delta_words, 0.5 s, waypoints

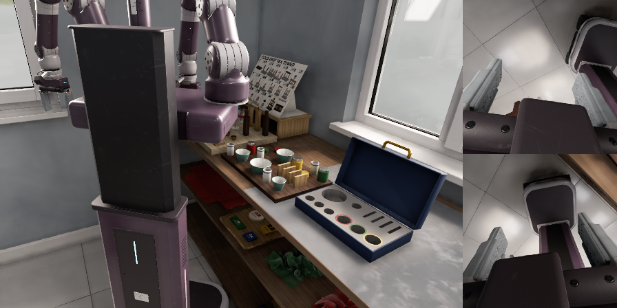R -162 399 1242, 0 100 0, 97 0 -22, 94. L -664 388 1208, 0 100 0, 97 0 -22, 94. Base. Camera 645, 1 42 91, 100 -3 0

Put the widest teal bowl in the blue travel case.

R right 191 near 41 cw 10 L right 0 tipaway 0 B500500500
